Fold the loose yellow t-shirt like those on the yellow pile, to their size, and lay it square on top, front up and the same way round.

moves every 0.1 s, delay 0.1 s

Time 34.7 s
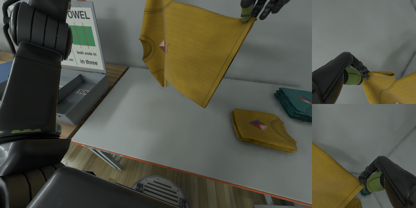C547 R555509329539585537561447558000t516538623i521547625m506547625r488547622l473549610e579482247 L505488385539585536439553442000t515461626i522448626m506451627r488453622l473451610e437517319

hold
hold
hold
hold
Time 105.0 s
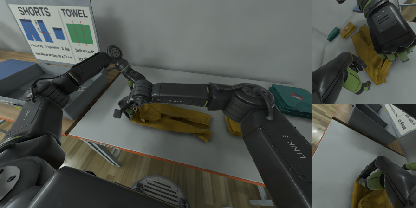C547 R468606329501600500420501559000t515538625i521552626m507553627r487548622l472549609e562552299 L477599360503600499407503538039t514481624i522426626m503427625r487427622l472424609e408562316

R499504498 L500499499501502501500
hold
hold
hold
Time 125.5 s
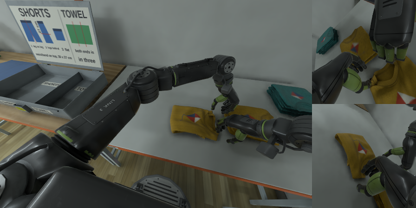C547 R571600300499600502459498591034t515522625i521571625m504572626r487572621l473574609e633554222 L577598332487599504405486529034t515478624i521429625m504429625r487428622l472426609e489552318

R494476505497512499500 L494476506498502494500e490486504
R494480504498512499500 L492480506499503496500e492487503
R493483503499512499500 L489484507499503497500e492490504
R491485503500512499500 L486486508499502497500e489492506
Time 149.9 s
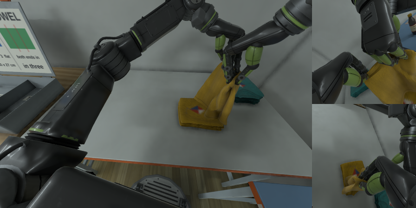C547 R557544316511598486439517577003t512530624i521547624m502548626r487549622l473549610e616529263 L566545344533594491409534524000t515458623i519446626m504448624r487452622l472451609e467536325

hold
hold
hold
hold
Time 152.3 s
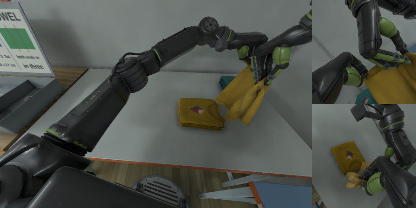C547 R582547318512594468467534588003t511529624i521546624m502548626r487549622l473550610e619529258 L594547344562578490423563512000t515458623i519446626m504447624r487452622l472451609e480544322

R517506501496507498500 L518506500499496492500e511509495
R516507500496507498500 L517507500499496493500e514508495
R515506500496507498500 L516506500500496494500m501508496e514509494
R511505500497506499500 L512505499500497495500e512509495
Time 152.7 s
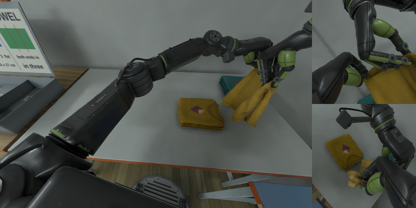C547 R590550319510592461476540589003t510529624i521546624m502549626r486550622l473550610e620530257 L603550344571570493430571506000t515457623i519446626m504447624r487453622l472451609e484547320

R507503499498504499500r501497499 L508504500500498496500
R503501499
Rr502494497 L499498500500499499500
hold
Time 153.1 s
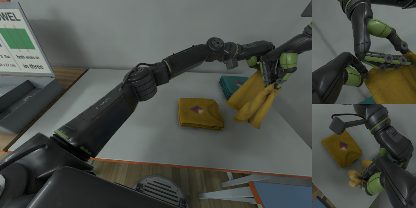C547 R593552319509591459480543588003t510529624i521546624m502549626r487550623l473550610e620531257 L606552344574567495433574505000t516457623i519446626m505447625r487453622l472451609e488550318

R498499498
hold
hold
hold
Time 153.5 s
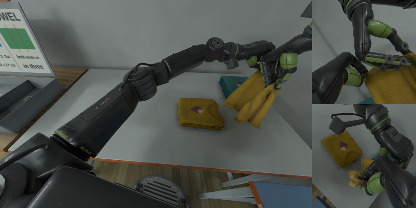C547 R593552319510591459480543588003t510529624i521546624m502548626r487549622l473550610e620531257 L606552344574567495433574504000t516457623i519446626m505447625r487453622l472451609e488550318

hold
hold
hold
hold
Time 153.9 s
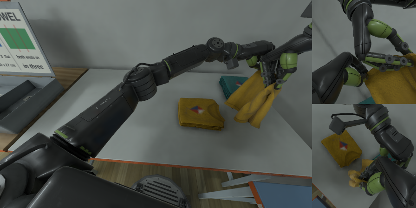C547 R593552319510591459480543588003t510529624i521546624m502548626r487549622l473550610e620531257 L606552344574567495433574504000t516457623i519446626m505447625r487453622l472451609e488550318

hold
hold
hold
hold
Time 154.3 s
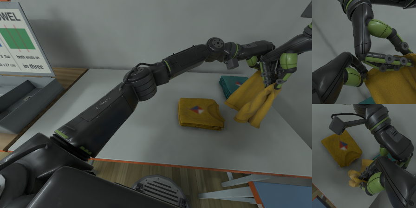C547 R593552319510591459480543588003t510529624i521546624m502548626r487549622l473550610e620531257 L606552344574567495433574504000t516457623i519446626m505447625r487453622l472451609e488550318

hold
hold
hold
hold
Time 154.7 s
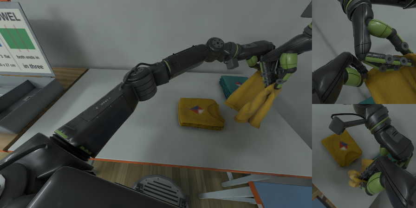C547 R593552319510591459480543588003t510529624i521546624m502548626r487549622l473550610e620531257 L606552344574567495433574504000t516457623i519446626m505447625r487453622l472451609e488550318

R498503498 L498502500
R498508498 L498506500
R498514499 L497510500
R498517499 L496512501
R497518498 L496513501
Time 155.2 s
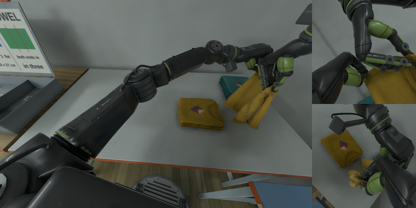C547 R593555319510591459480542588003t510529624i521546624m502548626r487549622l473550610e621533257 L606555344574567495433574504000t516457623i519446626m505447625r487453622l472451609e487553319

R497517497500500500500 L496513501
R497514498500499500500 L495510501
R497510498 L494507501
R495505498500499500500 L492503502
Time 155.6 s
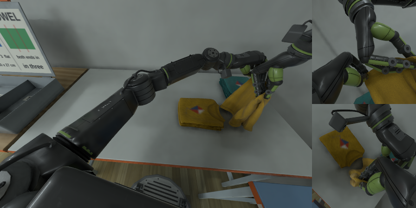C547 R593563319510591459479542588003t510529624i521546624m502548626r487549622l473550610e623536255 L605561344574567495433574504000t516457623i519446626m505447625r487453622l472451609e486557319

R492502499500499500500 L490501502
R488501499500498500500 L486500503500501502500
R485500499500497500500 L482500504501501503500
R482500499501496500500 L479499503501501503500
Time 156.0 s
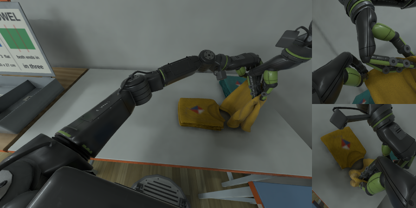C547 R591565319511591459477542588003t510529624i521546624m502548626r487549622l473550610e623537256 L602563345573568494432573505000t516457623i519446626m505447625r487453622l472451609e483558321

R481500500501496500500e497497504 L477499504500501503500e480494508
R480500500500496500500 L476499504500501504500
R480499500500496501500 L476498504501501504500
R480500500501496501500 L477499503501501503500
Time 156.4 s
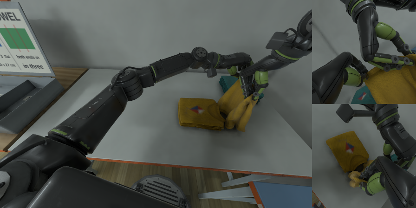C547 R584565320514591461472542586003t510529624i521546624m502548626r487549622l474550610e621536258 L594563346570571494429570506000t516457623i519446626m505447625r487453622l472451609e474556324

R482500500501496500500 L479500503500501503500
R483501499501496500500 L480501503500501504500
R483502499500497501500 L480501503501501504500
R483502500500497501500 L481501503501502503500
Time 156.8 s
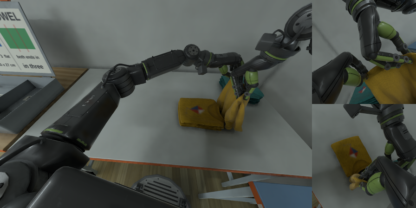C547 R577565321516591463466541585003t511529624i521546624m502548626r487549622l474550610e619536261 L585564348566575493426566507000t516457623i519446626m505447625r487453622l472451609e467554327

R482503500501496500500 L481502503501502503500
R482504500501496500500 L481503503501501504500e487494503
R483504500501497500500 L480503503500501504500
R483504500501497501500 L481503502500501504500
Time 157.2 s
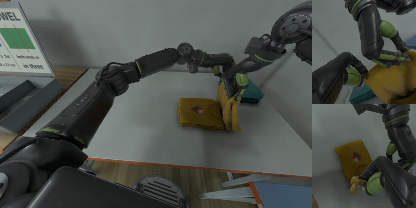C547 R571567321517592464461540583003t511529624i521546624m502548626r487549622l474550610e617536264 L578566349562578493423563510000t516457623i519446626m505447625r487453622l472451609e461553328

R483505499501496501500 L482505502501501504500
R483506499501496500500 L482505502501501504500
R483506500501496500500 L482505502501501503500
R483506500501497501500 L482505502501500503500
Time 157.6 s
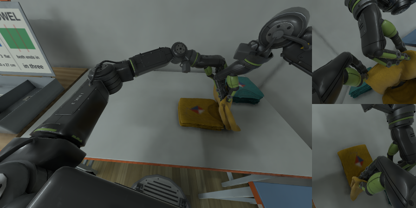C547 R564569322519592467456538581003t511529624i521546624m502548626r487549622l474550610e616537267 L571569350558581492419558511000t516457623i519446626m505447625r487453622l472451609e456553328

R484506500501497501500 L482505502501500504500
R484506499501496501500 L483506502501500504500
R484507499501496501500 L484507502500500504500
R484508500502496501500 L484507502500500504500e489496499
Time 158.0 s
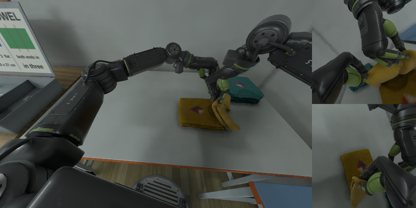C547 R558572323520593469451537579003t511529624i521546624m502548626r487548622l474550610e614538270 L564572351554584493417554511000t516457623i519446626m505447625r487453622l472451609e450553329

R484508500502497501500 L484507502501501504500
R484509499502497501500 L484508502501500505500
R485510499501496502500e497503504 L484510501501500505500
R486509499501496502500 L485509501501500504500
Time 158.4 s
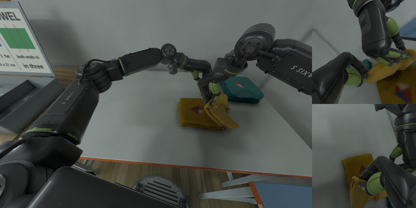C547 R552576323520594472447534577003t511529624i521546624m502548626r487548622l474550610e612540273 L558576352549587493414549512000t516457623i519446626m505447625r487453622l472451609e446552329

R487508499502497501500 L487508501501500503500
R489507499502498501500 L489506501500500503500
R492505499501498501500 L492505500
R495503499 L495502500500501502500
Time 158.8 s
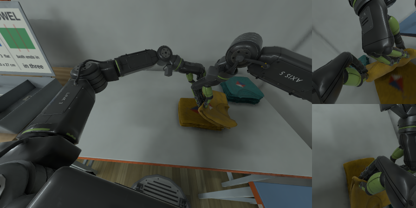C547 R548580324520595475443532575003t512529624i521546624m502548626r487548622l473550610e611541274 L553580353545589494412545512000t516457623i519445626m505448625r487453622l472451609e443552328

hold
R499499498
hold
hold
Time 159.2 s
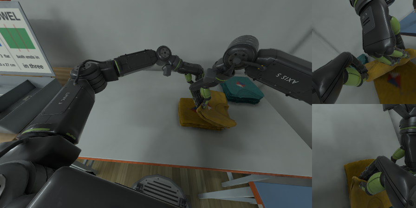C547 R546581324520595475441532575003t512529624i521546624m502548626r487548622l473550610e611542274 L552581353543590493411544512000t516457623i519445626m505448625r487453622l472451609e442552328

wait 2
R497501499500499500500 L497501499
R495503499 L495503500
R492505500500498500500 L492505500
R490507500500497499500 L490506500501500501500
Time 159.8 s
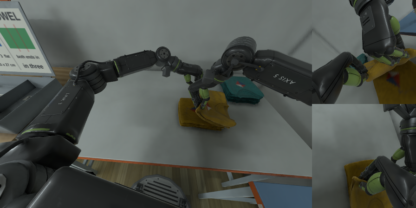C547 R545582324520595476440532574003t512529624i521546624m502548626r487548622l473550610e610542275 L551582353543590493411544512000t516457623i519445626m505448625r487453622l472451609e442552328

R489508500499497499500 L489507501
R489509500499497499500 L489508501500500501500
R489510500499496500500 L489509500500500502500
R489510500499496500500 L490510500
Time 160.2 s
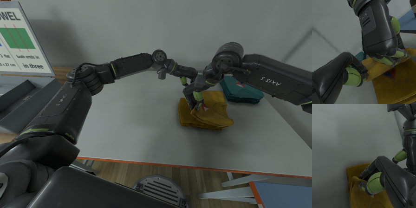C547 R541586325523594475437533570003t512529624i521546624m502548626r488548622l473549610e607544278 L546586354542591494410542512000t516457623i519445626m505448625r487453622l472451609e438554328

R491509500499497499500 L490510500500500501500e493500499
R491510500500497499500 L490510500500500501500e494501499
R491511500500497499500 L491509500501500502500
R491511500499497499500 L492511500501500502500
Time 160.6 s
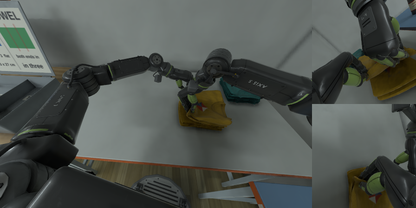C547 R537591325525594476434535566003t512529624i521546624m502548626r488548621l474549610e604546281 L542591354540591494409541513000t516457623i519445626m505448625r487453622l472451609e435555327

R492511500499497499500 L492511500
R493509500499497499500 L493510500500500501500
R494507499499498499500 L495507499500500502500
R496505499500499499500 L497505499
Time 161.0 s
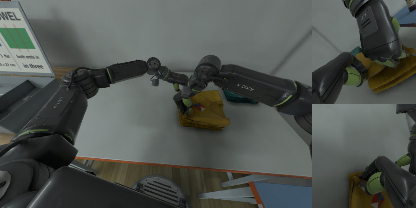C547 R534596326528593475431537562003t512529624i521546624m502548626r488547621l474549610e601548284 L539596354538592495409538513000t516457623i519445626m505448625r487453622l472451609e433557327

R498503499
hold
hold
hold
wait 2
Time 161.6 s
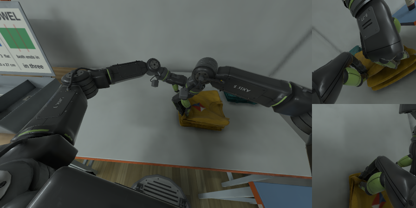C547 R533597326528593475431538562003t513529624i521547624m502548626r488547621l473549610e600549284 L538597354537593495408538513000t516457623i519445626m505448625r487453622l472451609e433558327

R501498499 L501499499
R502499499
R501499499
hold
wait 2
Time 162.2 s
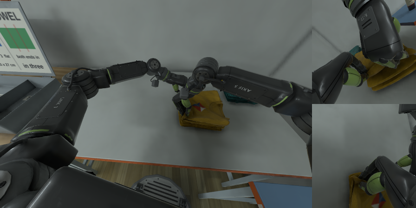C547 R533597326528593475431538562003t513529624i521547624m502548626r488547621l473549610e600549284 L539597354537593495408538513000t516457623i519445626m505448625r487453622l472451609e433558327

R499500499 L498500499
R498501499 L496501499
R497501499 L495501499
R496501499 L495501500
R497501499 L495502500
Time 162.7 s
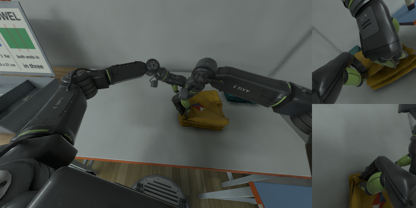C547 R533598326528593475431538562003t513529624i521547624m502548626r488547621l473549610e600549285 L537598354537593495408538513000t516457623i519445626m505448625r487453622l472451609e432558327

R497501499 L496502499
L498500499
L499499499
hold
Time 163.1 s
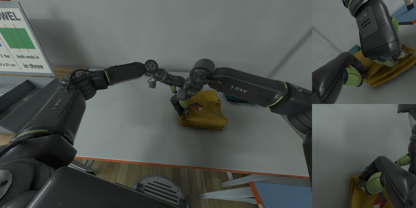C547 R531598326528593475431538562003t513529624i521547624m502548626r488547621l473549610e599549285 L536599354537593495408538513000t516457623i519445626m505448625r487453622l472451609e430559326

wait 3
Rt506535486 Lt503472485r500499500
R500498499t505526491i499494497m502497497r500504500l498505501 L500498499t502483492i501512495m499501499r500493501l498494501
Rt503505499i500513502m501513500r498516502l496519501 L500497499t500506500i502494499m499488501r499480502l498483501
R500498499t502489500i500526501m500523500r499527501l498526500 Lt499522501i502482499m499481500r500475500l499476501
R500498499t502483501i499524500m501524499r500524500l500522499 L500498499t498526501i500482499m500482500r500481500l501482500
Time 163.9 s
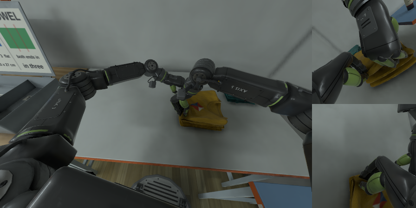C547 R531598326528593475431538562005t513532624i521551625m503552626r487552622l472555611e599549285 L536598354537593495408538513000t517457623i521444626m504445625r487446623l471445610e430559326

R500497499t501482501i499518499m502517499r501512499l501511499 L500498499i500484500m500487500r501493498l501491499
Rt500493500i500509499r501506499l501506499 L500497499t500508500i500494500r501495499l502494499
R500498499m501503500
R500498499t500502500i501501500 L500498499
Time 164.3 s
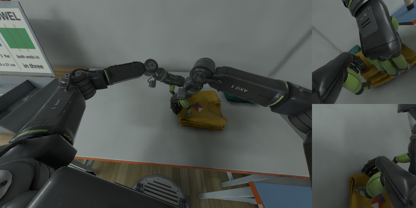C547 R531598326528593475431538562045t515516625i520575625m504576625r487574622l472576610e599549285 L536598355537593495408538513041t515481624i521425625m504426625r487428622l472427610e430559326

L500498499r500499500
R501498499
hold
hold
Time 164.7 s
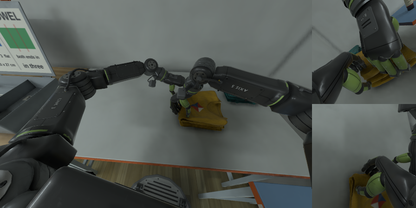C547 R531597326528593475431538562044t515517625i521576625m504577625r488576621l472579609e599549285 L536597355537593495408538513041t515481624i521425625m504425625r488425622l473424610e430558326

R500499499
R499498499 L500498499
R497495499501500501500 L498495499500500501500
R496491499502501503500 L496490499501500503500
R496486498503503504500 L495485500501500505500
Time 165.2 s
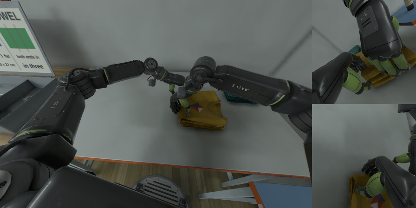C547 R531596326527593476431536563044t515517625i521576625m504577625r488576621l472579609e599548285 L535596355536593495408537513041t515481624i521425625m504425625r488425622l473424610e430558326

R498482496504505504500 L495481501501499506500
R502479495504508504500 L495478502501497507500e502474500
R505477495505510504500 L496476504501495509500
R507477494505512504500 L497477505501494509500
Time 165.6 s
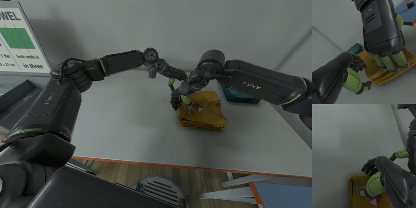C547 R530588325519596479435529571044t515517625i521576625m504577625r488576621l472579609e602546283 L532588356527596497404527510041t515481624i521425625m504425625r488425622l473424610e430550326

R508480493505512504500 L498479505501493508500
R509483493505512504500 L498483505500494507500
R509484492505512504500 L498485505500495507500
R510485492505512503500 L499488505500494506500
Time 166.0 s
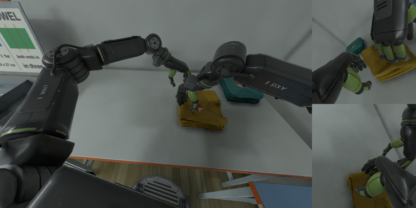C547 R533580323510598484448519583044t515517625i521576625m504577625r488576621l472579609e607542278 L531580359516599499401516502041t515481624i521425625m504425625r488425622l473424610e433539326

R511486492505512502500 L499487505500494505500
R512487492505512502500 L498489504500495505500
R513488491505511502500 L498490504500495505500
R515489491505511502500 L499491504500495505500
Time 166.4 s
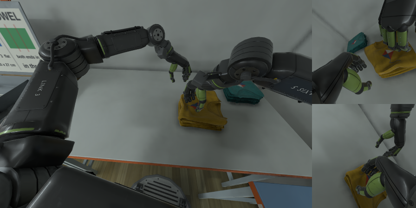C547 R538575320504599491464510593044t515517625i521576625m504577625r488576621l472579609e613540272 L530576362508600500401508493041t515481624i521425625m504425625r488425622l473424610e436533325

R515490491504512501500 L500492505500495504500e509488498
R515492491504512501500 L500494504500495503500
R514494492504510501500 L500495504500495503500
R512496493503508500500 L500497503500496502500
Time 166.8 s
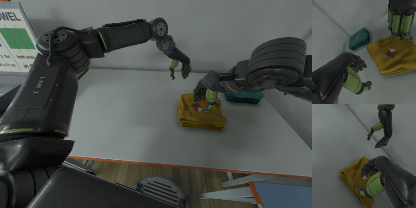C547 R545571316500600497480503598044t515517625i521576625m504577625r488576621l472579609e618538266 L529573364502600500401502486041t515481624i521425625m504425625r488425622l473424610e439529324

R508496495502506500500 L500498501500498501500
R504498496501503500500 L499499501
R501499498
hold
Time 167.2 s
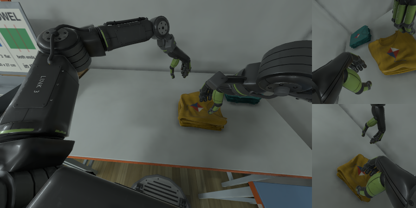C547 R548571315500600500487500599044t515517625i521576625m504577625r488576621l472579609e620538262 L529573365500600500401500483041t515481624i521425625m504425625r488425622l473424610e440528324

hold
hold
R499499499
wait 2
R504499498 L503499496500501499500t500496500i500505500m500504500r500505500l500503500
R511499496 L508499492500503499500
R518498494e511501481 L514500489500505499500t500496500i500505500m500505500r500505500
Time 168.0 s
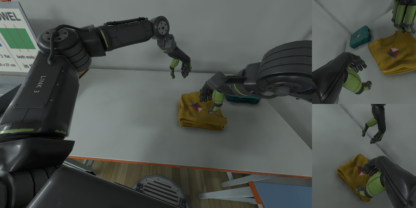C547 R548571314500600500487500599044t515517625i521576625m504577625r488576621l472579609e621538261 L530573365501600500401501483039t515480624i521426625m504426625r488426622l473424610e440528324

R523498494 L518500486500506498500t500497500i500503500m500504500r500503500l500504500
R527498494 L521501484500506498500t500497500i500502500
R528498493 L522502484500506498500t500495499i500503499
R529497493 L522503484500506498500t500498500i500501500e516502501
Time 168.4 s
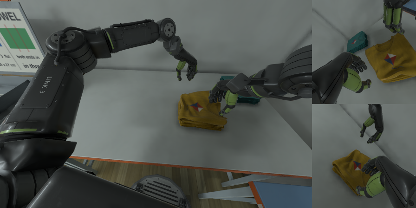C547 R558570312500600500487500599044t515517625i521576625m504577625r488576621l472579609e626540252 L538573359503600500400503491029t515476624i521431625m504431625r488431622l473429610e445529325

R529497493 L521504484500506499500t500495499i500503499m500502499e516501500
R528498493 L521504484501505499500t499503501i500498501m500500501e516501500
R527498493 L522505483500505499500t500496500i500502500m500502500
R527498494 L522505484500504499500t500502501i500498501m500499501
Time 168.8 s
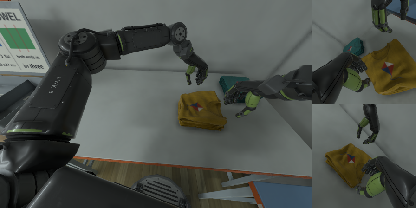C547 R571569310500600500487500599044t515517625i521576625m504577625r488576621l472579609e630543239 L548575353505600500400505500024t515472623i521434625m504433625r488432622l473430610e451530325

R527497494 L522505484500503499500
R527497494 L522507484500503500500i500499500m500499500
R527497494 L521508484500503500500
R527498494 L521509484500503500500e521502497
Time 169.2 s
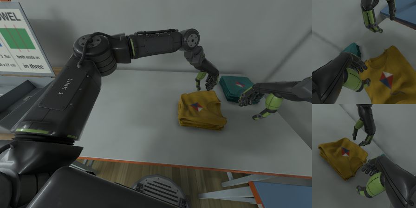C547 R583569307500600500487500599044t515517625i521576625m504577625r488576621l472579609e633546229 L558578346505600499400505506026t515474624i521432626m504432626r488432622l473430610e460532325

R526497494 L522510484
R524497495500500500500 L521510485501501500500
R522498496 L518510486501501501500
R517498496 L514508489500501501500
